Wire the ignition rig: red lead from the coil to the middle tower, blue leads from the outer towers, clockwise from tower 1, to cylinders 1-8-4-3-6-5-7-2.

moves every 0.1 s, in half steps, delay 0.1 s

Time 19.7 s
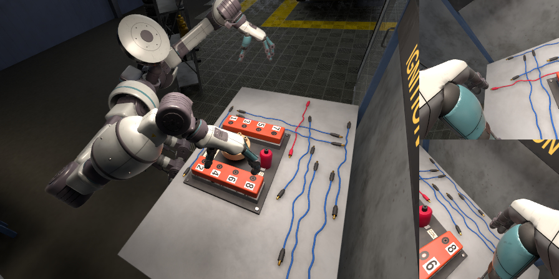C544 R499628352500600499599500485119t521486652i530630654m506630655e374629345 L540620506500600500401500515119t522514652i530370654m506370654e499599620

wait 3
R500502500e500500500 L500502500e498496501
Re499498498 Le499494503
hold
Re497496499 Le499490503
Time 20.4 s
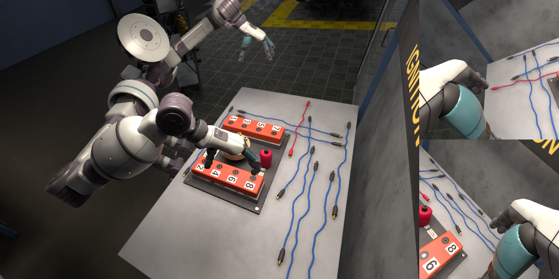C544 R499628352500600499599500485119t521486652i530630654m506630655e373629345 L540620506500600500401500515119t522514652i530370654m506370654e498599620

Re497496499 Le498488504
Re497494499 L502500499e496484505
Re499498498 Le498486504
Re499496498 Le499484506
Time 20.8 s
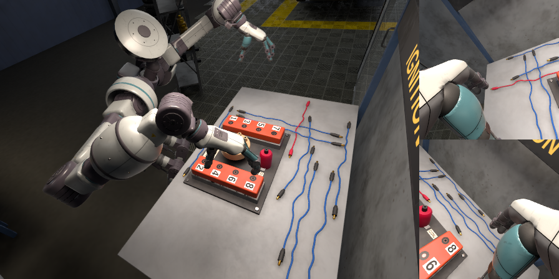C544 R499629352500600499599500485119t521486652i530630654m506630655e373628344 L540620506500600500401500515119t522514652i530370654m506370654e498596621

Re497494499 Le499482506
R501502502e497496499 Le499482506
Re497496499 Le497480507
Re497496499 L500502500e497478507
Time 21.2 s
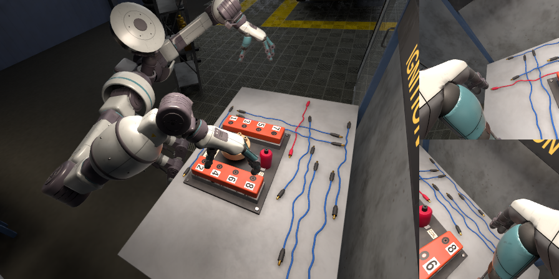C544 R499629352500600499599499485119t521486652i530630654m506630655e372627344 L540620506500600500401500515119t522514652i530370654m506370654e498593622

Re498498501 Le497478507
R500502500e498498501 Le496476505
Re498498501 Le496478505
Re498498501 Le498480504
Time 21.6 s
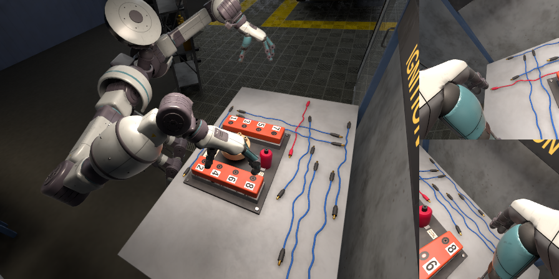C544 R499629352500600499599500485119t521486652i530630654m506630655e372626344 L540620506500600500401500515119t522514652i530370654m506370654e497588623

Re499498503 L500502500e498480504
Re498496504 Le498478504
Re498496504 Le498476504
Re496494505 Le495472503
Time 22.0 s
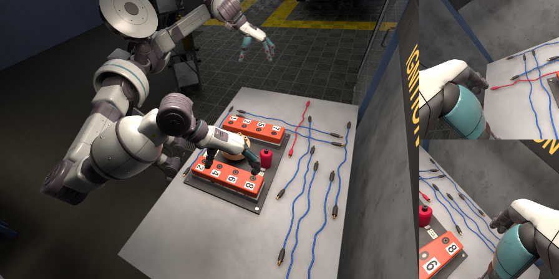C544 R499629352500600499599500485119t521486652i530630654m506630655e372626345 L540620506500600500401500515119t522514652i530370654m506370654e497583624

R499502503e496494505 L500502500e495474503
Re496492505 Le497474502
Re494490506 Le495472503
Re494488506 Le494470502
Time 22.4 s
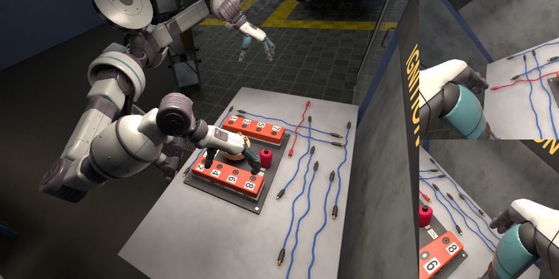C544 R499629352500600499599500485119t521486652i530630654m506630655e371624346 L540620506500600500401499515119t522514652i530370654m506370654e496578624

Re494490506 L500502500e494472502
Re494488506 Le494474502
R500500500e493486507 Le493474500
Re493484507 Le491470501
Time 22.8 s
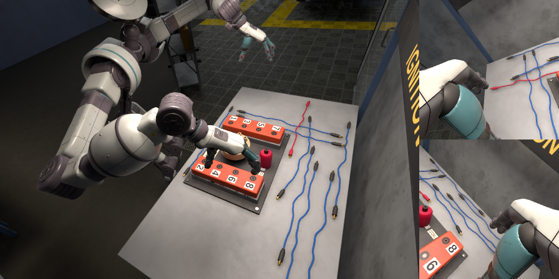C544 R499629352500600499599500485119t521486652i530630654m506630655e370622347 L540621506499600500401499515119t522514652i530370654m506370654e494572625

Re493484507 Le490470499
Re493484507 Le490472499
Re494482509 Le489472498
Re492478510 Le486468497
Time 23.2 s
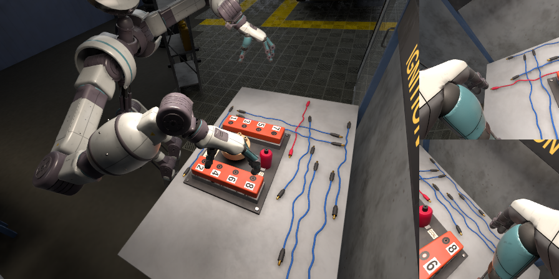C544 R499629352500600499599500485119t521486652i530630654m506630655e368619349 L540621506499600501401499515119t522514652i530370654m506370654e492566625

R500498500e490478511 L501498502e482462495
R499500503e493480512 Le480460494
Re495484510 Le482466495
Re497488509 L500500500e484474494
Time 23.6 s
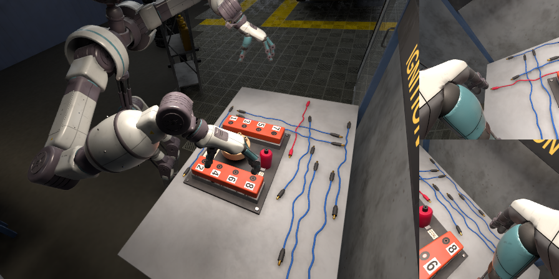C544 R499629352500600499599500485119t521486652i530630654m506630655e366614351 L540620506499600501401499515119t522514652i530370654m506370654e489558624

R500500500e497492507 Le485480495
Re497490507 Le485480495
L500496500
R500496500e499496506 Le491488497
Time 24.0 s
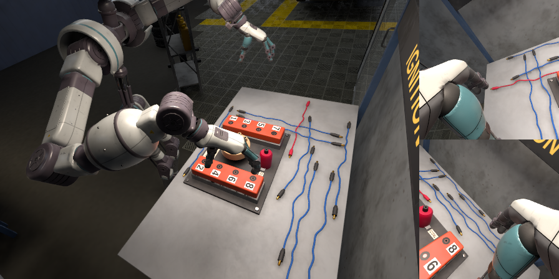C544 R499629352500600499599500485119t521486652i530630654m506630655e366612352 L540621506499600501401499515119t522514652i530370654m506370654e486553623

Re501496504 L498496501
R502488499
hold
L500504500
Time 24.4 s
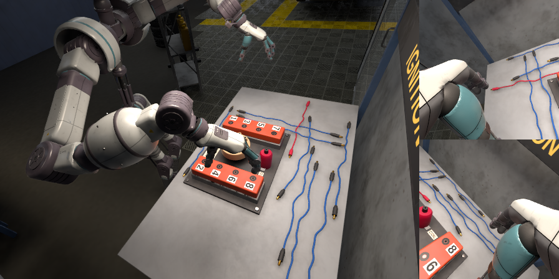C544 R499629352500600499599500485119t521486652i530630654m506630655e366611353 L540620506499600500401499515119t522514652i530370654m506370654e484551622

hold
hold
hold
hold
R500498500 B504497495
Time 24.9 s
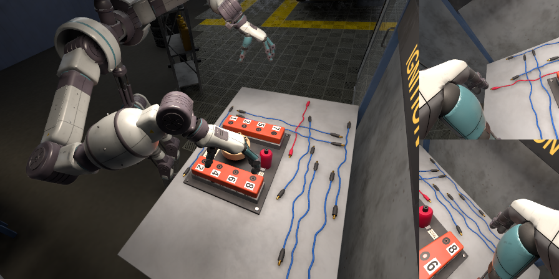C544 R499629352500600499599500485119t521486652i530630654m506630655e366611353 L540620506499600500401499515119t522514652i530370654m506370654e484551622

B512492485
B523484472
B533476459
B541469449
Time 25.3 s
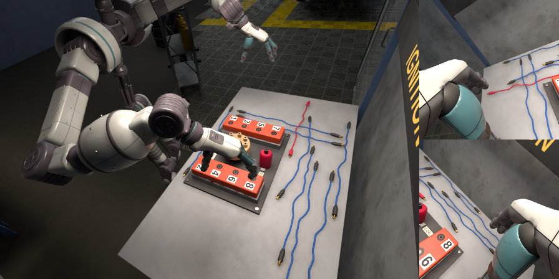C544 R495627345500600498598499481119t521486652i530630654m506630655e363611350 L543619497500600499402500519119t521514652i530370654m506370654e492551614

B546465442
B548463440
B546464441
B543467446
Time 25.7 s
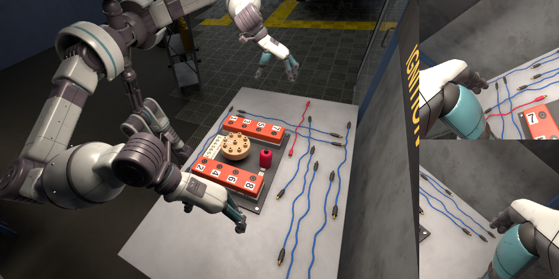C544 R483629308500600499594500466119t521486652i530630654m506630655e352611336 L554621451499600500406499535119t522514652i530370654m506370654e521551576

B537472453
B529478463
B518486476
B508494490
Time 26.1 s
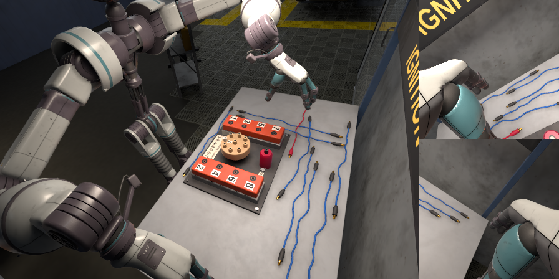C544 R466629278500600500588500453119t521486652i530630654m506630655e340611325 L556620410499600501412499547119t522514652i530370654m506370654e541551539

hold
hold
hold
hold
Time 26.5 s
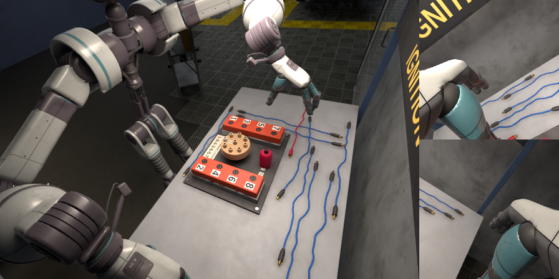C544 R463628276500600499587500451119t521486652i530630654m506630655e338611324 L555620406500600501413499549119t522514652i530370654m506370654e543551534

hold
hold
hold
hold
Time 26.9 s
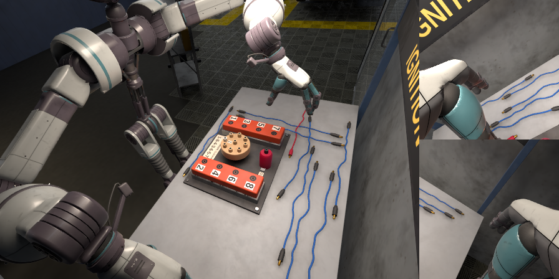C544 R463629275500600499587500451119t521486652i530630654m506630655e338611324 L555620405499600501413499549119t522514652i530370654m506370654e543551534

hold
hold
Lm500501500
Li498500500m500518500
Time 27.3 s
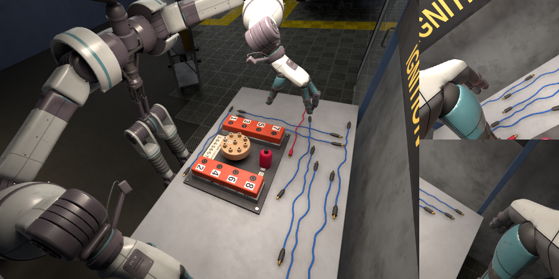C544 R463628276500600499587500451119t521486652i530630654m506630655e338611324 L555620406500600500413499549119t522514652i530370654m506370654e543551534

Li495500500m501556481
Li493500499m502567457
Li494500499m502553443
Lm502523457
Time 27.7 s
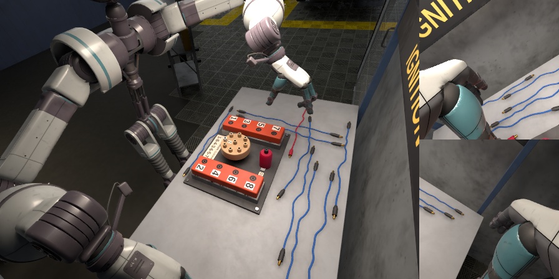C544 R463628276500600499587500451119t521486652i530630654m506630655e338611324 L555620406500600500413499549097t522514652i525371653m506423637e543551534

hold
Lm500502493
hold
Lm500500499
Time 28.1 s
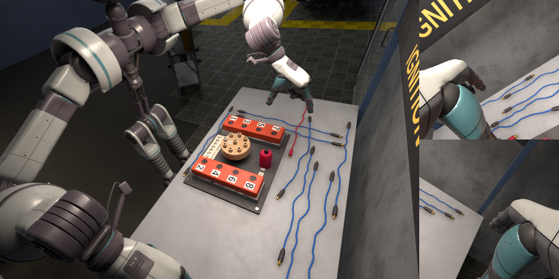C544 R463629276500600499587500451119t521486652i530630654m506630655e338611324 L555620406500600500413499549085t522514652i522371653m508446594e543551534

Ri499500500m500492500
Ri496500500m500468494
Ri493500499m501438471
Ri493500499m502435445
Rm502459451
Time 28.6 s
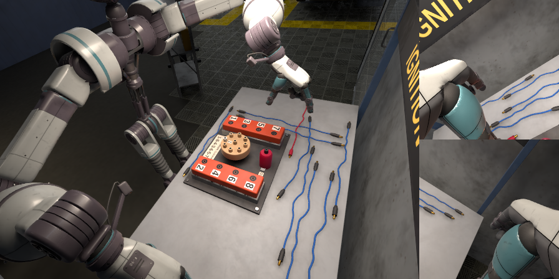C544 R463628276500600499587500451106t521486652i526629653m506596647e338611324 L555620406500600500413499549085t522514652i522371653m508446593e543551534

hold
Rm501497491
Rm501499493
hold
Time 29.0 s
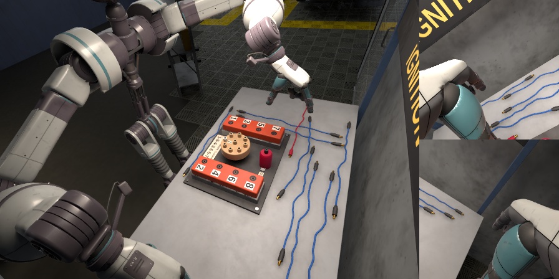C544 R463628276500600499587500451085t521486652i522629653m508555598e338611324 L555620406500600500413499549085t522514652i522371653m508446593e543551534

hold
hold
hold
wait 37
R499500498504492499500t500502501i500491502 L495518477497500502500t500498501i499509502
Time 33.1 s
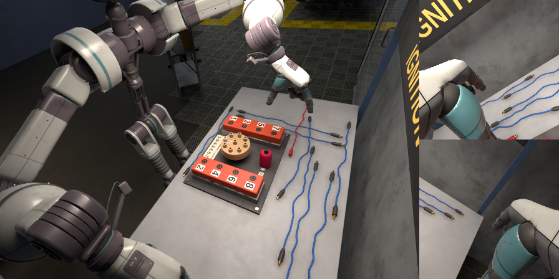C544 R463628276500600499587500451085t521486652i522629653m509554593e338611324 L555620406500600500413499549085t522514652i522371653m508446593e543551534

R497500499512482500500t500505501i500488502 L491536453493500504500t500495501i500513502
R496502498517474501500t500508501i500486501 L488556429492500505500t500492502i500515502
R497504495520470501500t500511501i500488500 L488564415489500505500t500489501i500512500e507540434
R497504495523470502500t500512501i500489500 L486570412487500506500t500488501i500511500e505544430
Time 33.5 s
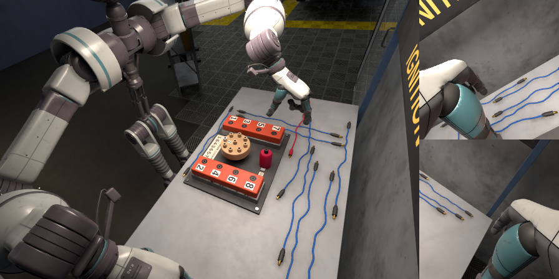C544 R462629276498600509594505467070t522494654i522614654m509554593e341612323 L553630393496600495413499549070t522506654i522387655m508446593e545558524

R496502498524470504500i500489498 L484570413486498504500t500492499i500511497e501550432
R496498501522470505500t500505499i500489493 L484568413484498505500t499494499i500511492e499556432
R494498502522470505500t499506499i501490487 L483568411484500505500t500493499i502510486e494558432
R492502505523470506500t500509499i503491483 L484572413485500507500t500491500i503509484e492562433
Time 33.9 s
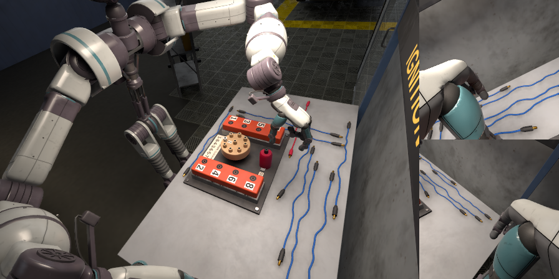C544 R461629277493597523599510486054t522503654i522600650m509554593e348613321 L550642376492599487412499548053t521497653i522400649m508446593e545566512

R488502508523472506500t500509498i503491488 L484572410485500507500t500491497i502509488e490564433
R482504512522474507500t501509493i502491494 L486570412484500505500t501490491i502509494e485564433
R474504519520478506500t502511485i501490498 L484570413486500504500t502489483i501510498e481564434
R464508526520482506500t502511482i501490500 L484568413486500504500t502490483i501510500e475564433
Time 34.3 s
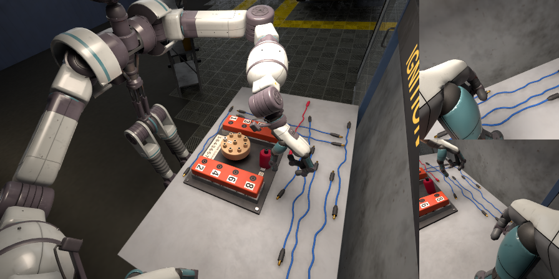C544 R457629279483592536599515508036t522515650i525588636m509554593e358614320 L546657358487597478413499549035t523484648i525412635m508446593e543579498

R453516530519486507500t501510487i500495500e474492500 L481572412484500505500t501491488i500505500e473566432
R443520537517490508500t501509493i501495500e442476502 L483570411484500505500t500491495i500504500
R433524541516494506500t500509498i500496500e423472507 L484570413487500506500t500490498i500504500
R428528544515498505500t500507499e406454509 L484570413487500506500
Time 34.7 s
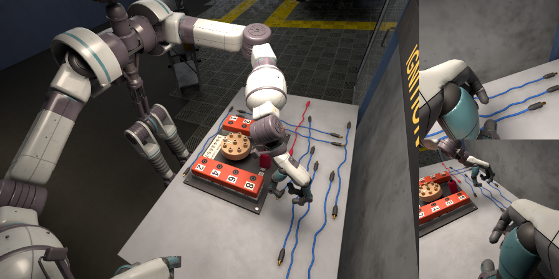C544 R447632287475586545597518519019t524528634i526580635m509554593e353612320 L542671339482594469413499549019t524472634i526420635m508446593e537591483

R428528544512502504500t500507500i500498500e397430510 L484572413484500505500t500493500i500502500
R437526539509504503500t500503500e406408506 L485574419486500504500t500498500
R450520533508504502500t500503500e427398505 L489570431488500503500t500498500
R471514519t500503500e459430503 L492566451491500504500t500498500
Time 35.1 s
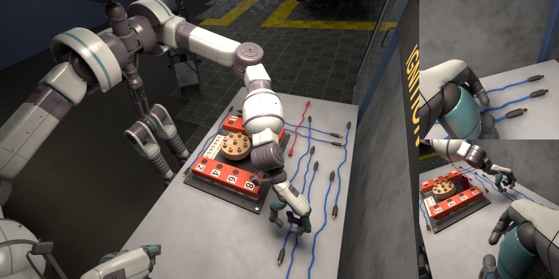C544 R433638295473582551596519521010t524535633i526578635m509554593e333599322 L539686321478590462413499550010t524465633i526422635m508446593e527604468

Rt500499500e484468501 L498554468t500499500
R501502502t501503498i501496498m500500499 L502534484t501497498i501505498m500500498
Rt500501500i500500499m499500500 Lt500499500i500501500m500500499
Rt500501499i500499499 Lt500498500i500501500
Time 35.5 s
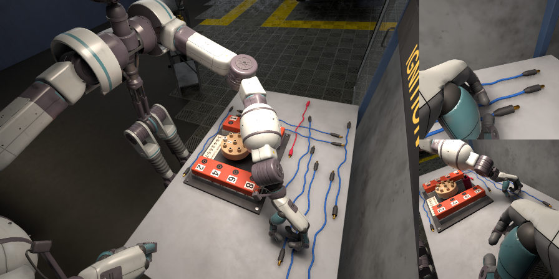C544 R431639297473581553596518520008t524537633i527576635m509554592e328590322 L538696315476588459413499550007t524462632i527424634m508446592e520612460

Rt501505499i501496499m500500498 Lt500499501i500498501m500500501
Rt501509496i502491496m501499496
Rt500501501i500502501m500500501
L501500497
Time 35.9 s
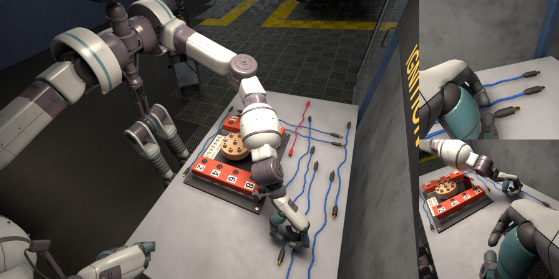C544 R431639297474581553596518520000t525543631i528570632m509554590e328589322 L538695315476588459413500550006t524461633i527423635m508446593e520612460

Ri498507503
hold
hold
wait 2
L494508487498500501500e484520494
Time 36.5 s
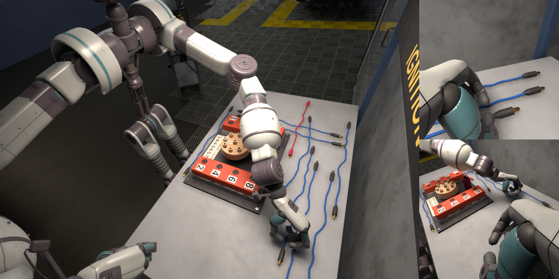C544 R431639297474581553596518520006t524539633i526577635m508554593e328589322 L538695314477588459413500550007t524461633i527423635m508446593e519612460

L488514477498498501500e469538485
L480522473e460546478
L480522473e461542477
L488526482499498498500
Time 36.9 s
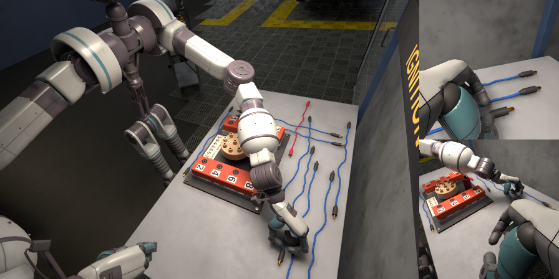C544 R431639297474581553596518520006t524539633i526577635m508554593e328590322 L536697311476588458413499549007t524461633i527423635m508446593e514618457

L493526490
L501520497
L499514498
L500512500
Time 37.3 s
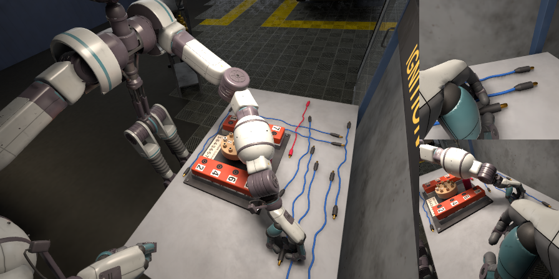C544 R431638297474581553596518520006t524539633i526577635m508554593e328590322 L534701308477588458412500548006t524461633i527423635m508446593e510622454

L500512500i499499501
hold
hold
hold
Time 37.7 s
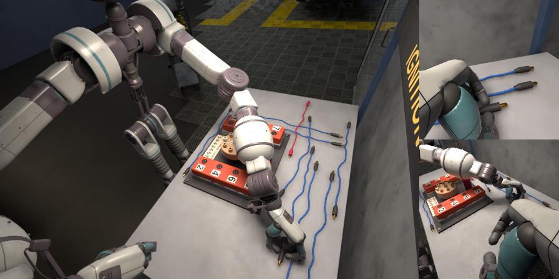C544 R431639297474581553596518520006t524539633i526577635m508554593e328590322 L534702308477588457413501548006t525460632i526423635m508446593e509623454

Lt499497501i500504500
Lt499496501i500505500
hold
Lt499501501i500499500
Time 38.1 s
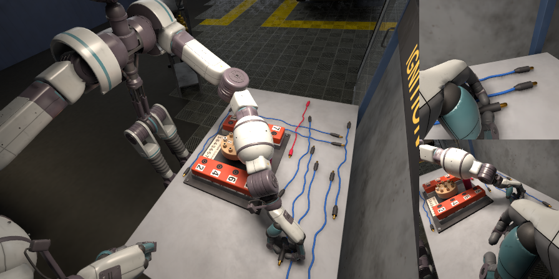C544 R431639297474581553596518520006t524539633i526577635m508554593e328590322 L534701308477588457413501548003t525458633i526425636m508446593e509623454

Lt500490495i502512494m500500498
Lt502479489i504522487m500501496
Lt503472483i506528481
Lt504473484i506527483m500500496
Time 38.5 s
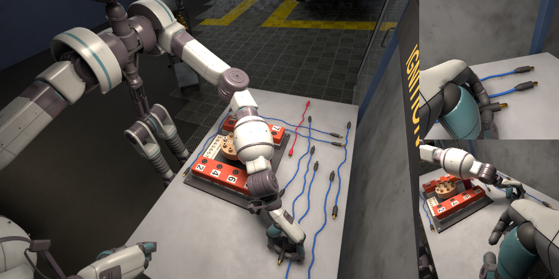C544 R431639297474581553596518520006t524539633i526577635m508554593e328590322 L534702308477588457412501548000t525456632i528427634m508446590e509623454

Lm500500496
Lt504473484m500500496
Lt504472483m500500496
Li506527482m500500496
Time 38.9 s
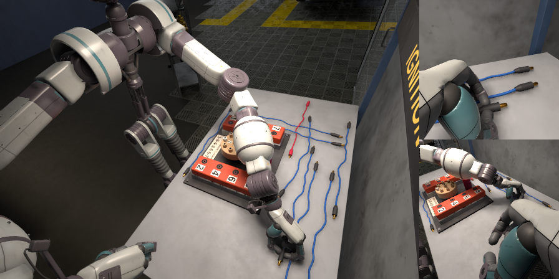C544 R431639297474581553596518520006t524539633i526577635m508554593e328590322 L534702308477588457413501549000t525456632i527427634m508446585e509623454

hold
L501502502m500500496
L501486502
L501458504503502501500
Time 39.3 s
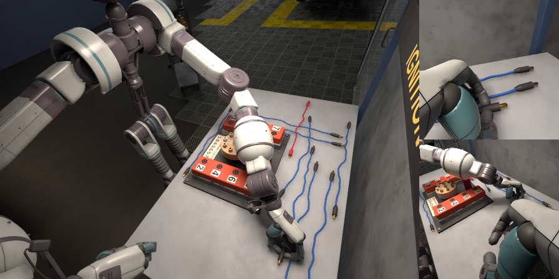C544 R431639297474581553596518520006t524539633i526577635m508554593e328590322 L534701308477588458412501548000t524456632i527427634m508446581e509623454

L501428509506508498500t504473484i505526483m500498498e536454515
L502406518511514495500t504476487i505523486e545434518
L503394522515518493500t504475486i505524485e546424520
L500388526515520493500t505473483i506527482e547422522
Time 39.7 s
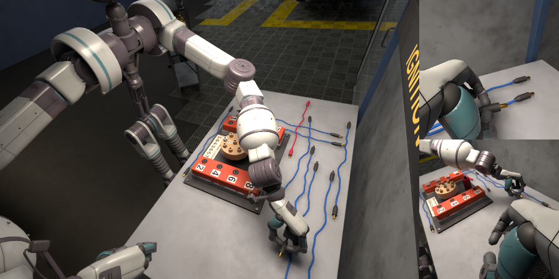C544 R431638297474581553596518520006t524539633i526577635m508554593e328589322 L534686311478590463416501554000t524456633i527428635m508444578e516615458

L502388529516522492500t505471482i506528482e544418524
L503392534515522490500i506528481e541420526
L502390537515524490500e536420527
L501392542515524490500e533422529
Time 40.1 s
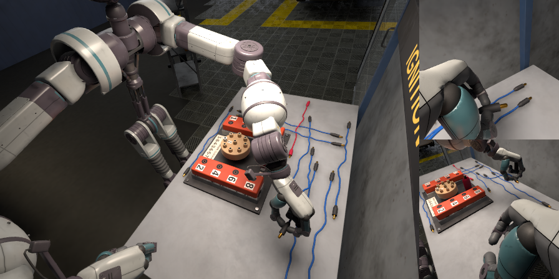C544 R431638297474581553596518520006t524539633i526577635m508554593e328590322 L535660318481595477426501567000t524456633i527428635m508444578e527595464

L501394545514526489500e531424533
L503398548514526489500e528428536
L503400553514526489500e527430537
L503400556513526487500e526432543
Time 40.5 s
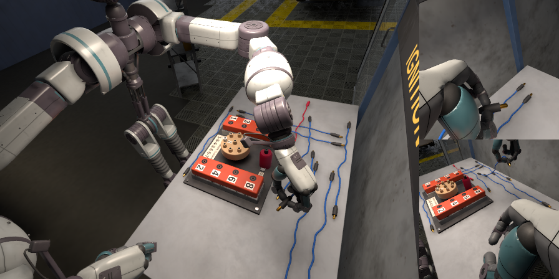C544 R431639297474581553596518520006t524539633i526577635m508554593e328590322 L536641327486598487437501578000t524456633i527428635m508444578e532583470

L503402560511526488500e523434547
L504404564511528488500e521438551
L504406569510530486500e519440555
L500410569510530486500e517444556
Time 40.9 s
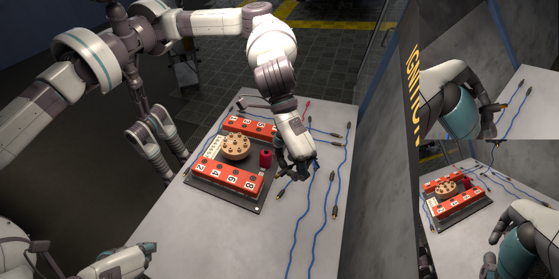C544 R431638297474581553596518520006t524539633i526577635m508554593e328589322 L537621340494600496453501588000t524456633i527428635m508444578e537570480

L495414565507530486500e513448553
L487420556507530486500e509452544
L476424544507532486500e505456533
L461432528507534486500e499460517
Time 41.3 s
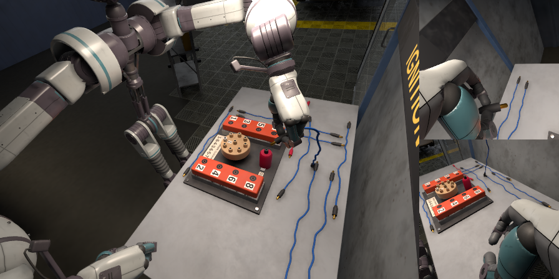C544 R431638297474581553596518520006t524539633i526577635m508554593e328590322 L535604353506600501473501596000t524456633i527428635m508444578e540559491

L450436511505534485500e495462503
L435438495503536486500
L421446482503536486500t505473483i506526482
L412454471501536487500t504476486i505523485m500499498
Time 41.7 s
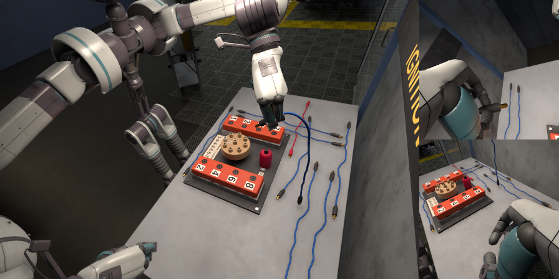C544 R431639297474581553596518520006t524539633i526577635m508554593e328590322 L524591355517599500498500600000t524456633i527428635m508444578e539551493

L404460467498536487500t503480489i504520488m500499497
L400470467498536487500t503483491i504517491e479478456
L396474472497534488500t503486493i503514493e477476458
L393480479498532489500m500501501e479482461
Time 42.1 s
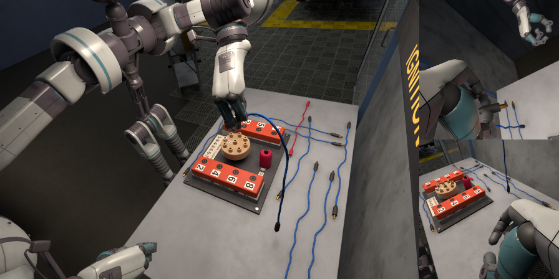C544 R431639297474581553596518520006t524539633i526577635m508554593e328590322 L505583348526596494524499597000t524456633i527428635m508443575e536546484

L392488484496532491500e483490463
L389496491496532491500t502486493m500501502e484494465
L390498495493530490500t503484492i502515492m500500502e484494468
L386504500495528492500t502485492e482496469
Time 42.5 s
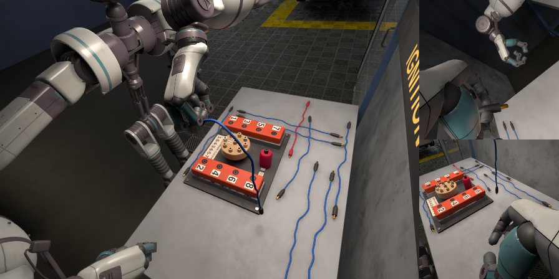C544 R431639297474581553596518520006t524539633i526577635m508554593e328590322 L482580345531594485545499589000t524456633i528428635m508444577e532543476

L383508504495528492500t502486493i501514493e481498467
L382512505493526493500e482498464
L385516506494526494500e480500463
L395524506494524494500t504484492i501515492
